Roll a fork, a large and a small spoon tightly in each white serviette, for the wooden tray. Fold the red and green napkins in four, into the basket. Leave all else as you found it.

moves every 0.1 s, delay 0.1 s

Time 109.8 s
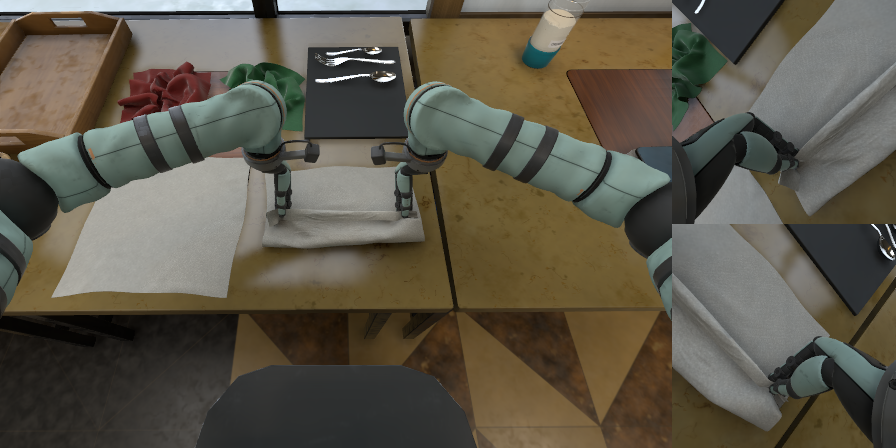C562 R536630326502580440499560580000t511531606i521537604m502540606e598578292 L481631326501579439501439421000t512468606i521462604m503459606e418574294 E500552

R500502500 L500502499
hold
hold
hold
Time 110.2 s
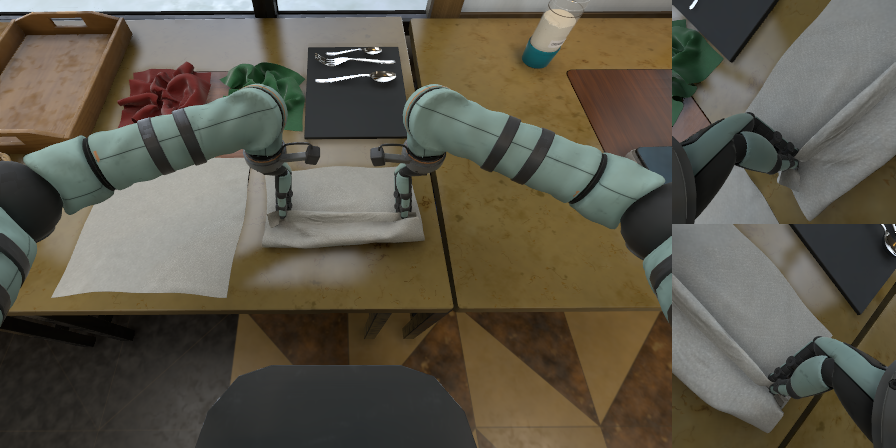C562 R536631326502579439499561579000t511531606i521537604m502540606e598578292 L481631326501579439501439421000t512468606i521462604m503459606e418575294 E500552

L499498502
R500498500 L499499505
L500499506
R500498500 L500499505
hold
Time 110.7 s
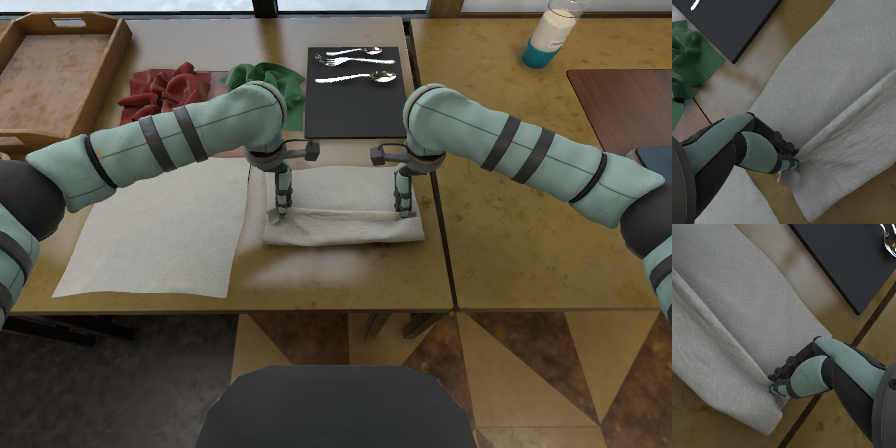C562 R536631326502579439499561579000t511531606i521537604m502540606e598578292 L481632328501579439501439421000t512468606i521462604m503459606e419575294 E500552

L500498500
hold
hold
R500499500t503519493i496494497 Lt502482493i495508496m501506496
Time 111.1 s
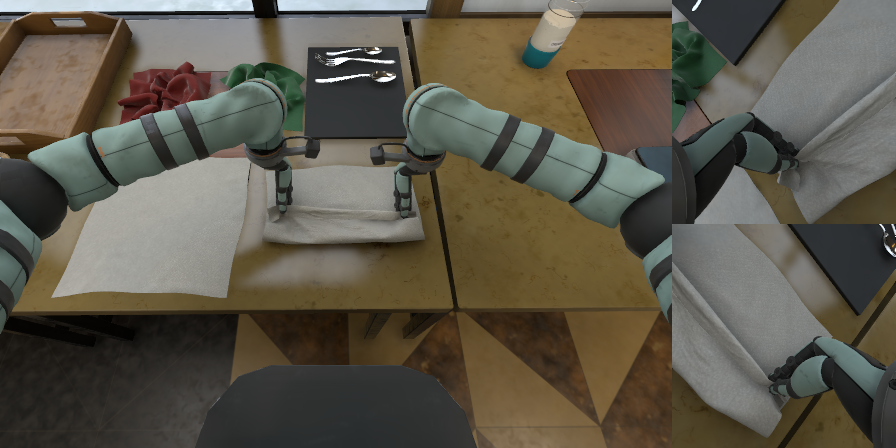C562 R536631327502579439499561579000t511531606i521537604m502540606e598578292 L481632329501579439501439421000t512468606i521462604m503459606e420575295 E500552

R500498500t502508498i497503501m501503500 L500498500t501494497i497499500m500496499
R500497500t502486501i499521504m500522502 Lt500515501i498480504m499476502
Rt502471499i499538502m500534500 L500498500t501530500i498462502m500467501
R500498500t502468498i499535500m500529499 L500497500t501532499i498465500m500467499
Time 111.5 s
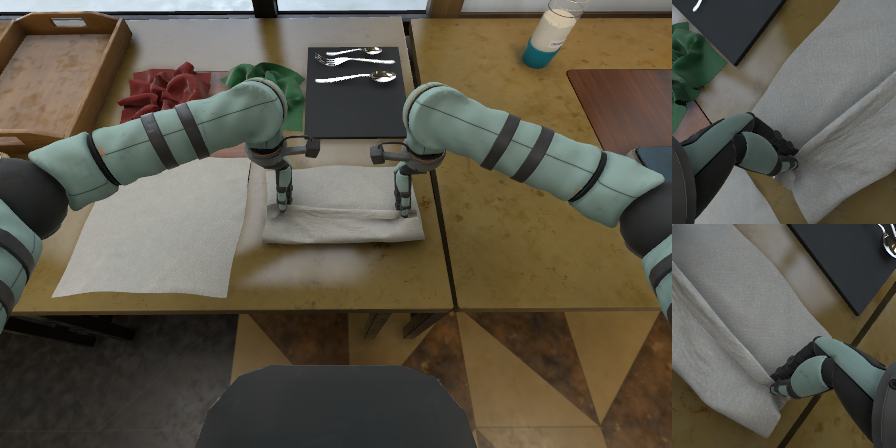C562 R536631327502579439499561579010t512527606i519547607m502551607e598578292 L481631329501579439501439421009t512473606i520452607m503451606e420574295 E500552

R500499502t501478498m502522499 L499500501i499474498m501470498
R500500506t500490499i499524496m503522498 L498502506500500500500i498473496m500474497
R500499510501500500500i499522497m503521498 L498501511501500500500i498474496m500476498
R501499512i500521496m502520498 L499500512t500501500i498475495m500477498
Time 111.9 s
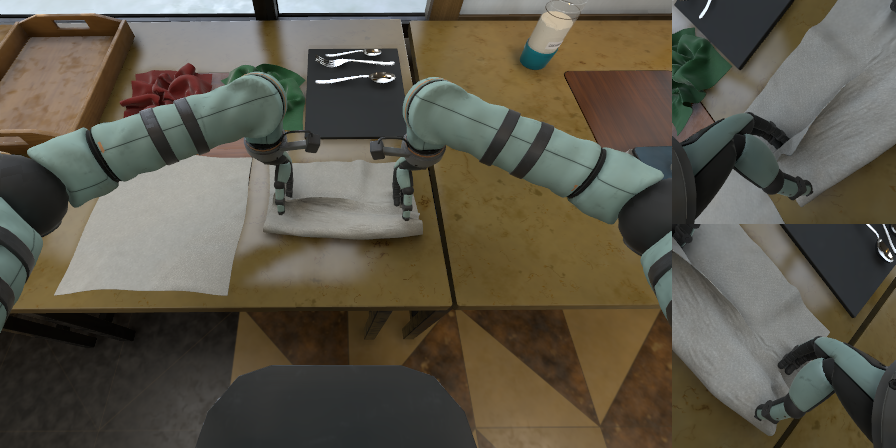C562 R536629330501580440499560580059t513500605i517570605m504572605e596577295 L481629333501580440501440420057t513500604i517431605m504429603e420573297 E500552

R500497510502500500500i500518496m501516498 L499499509502499500500i499477495m500481498
R498493506506501501500i500516497 L500494504506499499500i500480495m500484499
R496488501510502502500m500508500 L502489499509498498500m500488500
R494483498512502503500i500501501m499501501e508501495 L503485496511498497500i501492498m500495501
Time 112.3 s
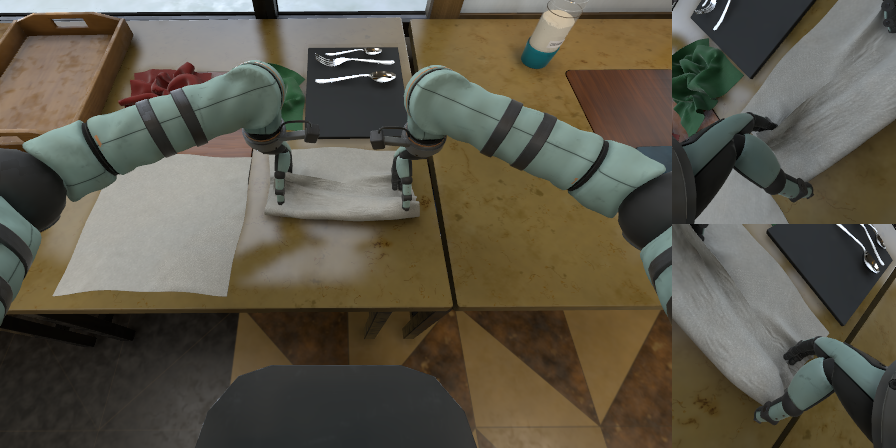C562 R535626332500584446498554584077t513499605i517590602m505589603e598576293 L482626334502584446501446416078t513500604i517410601m504410602e418572295 E500552

R493482496512502503500i500490503m498492502 L503482495512499497500i501509504m500507503
R496489496507501501500i500488503m499489502 L502488496507499498500i501514505m500513503
Rm499491501 L501495498i500514504m500512502
hold
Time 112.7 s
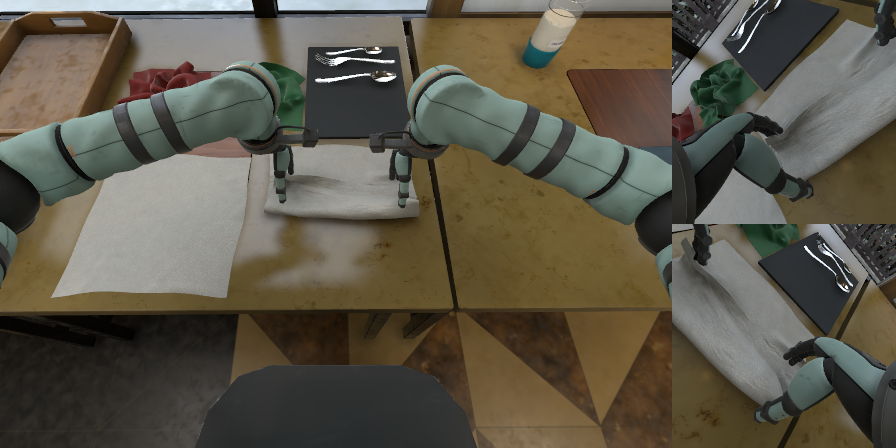C562 R533621332496591458499542591069t513500605i517581605m504582605e600576292 L483622334506591458502458409071t513500604i518416604m504416605e415571294 E500552

Li500503501m500503500
hold
Lm500501500
R499498496503500501500 L501498495503500500500
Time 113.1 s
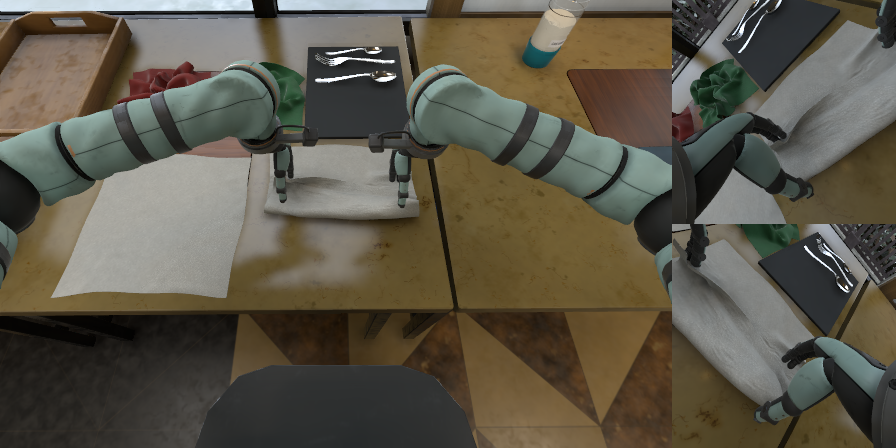C563 R533621332496591458499542591067t513499605i517579605m503579605e600576292 L483622334506590458502457410067t513500604i517421605m504421605e415571294 E500552

R497497491508500502500 L503498489508500499500
R495497487512501503500 L505498485512500498500
R495497485513501503500 L506497484513500497500
R495497486512500503500 L505497484512499497500e493512490
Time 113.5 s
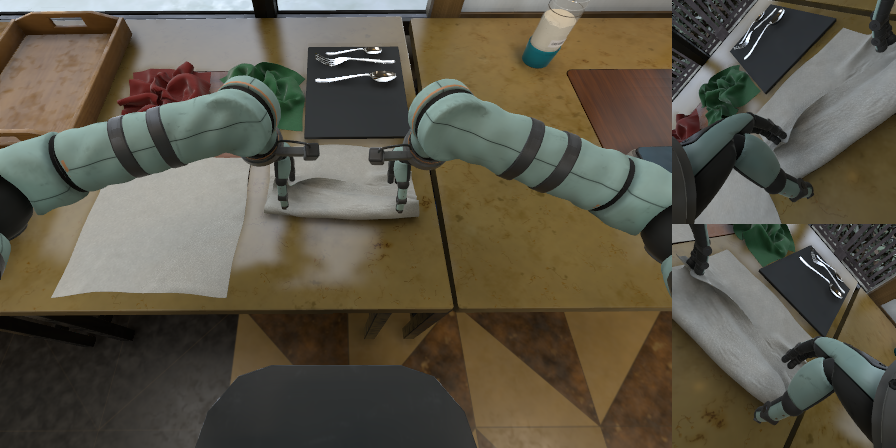C562 R531621329493595470498530596067t513499605i517579605m503579605e604579288 L485621330508595470501470405067t513500604i517421605m504421605e411573291 E500552

R495498486512500502500 L505497485512499497500
R495498486512501502500 L506498485512500498500
R495498486512501503500 L506498484513500498500
R495497486512500503500 L505497484513500497500
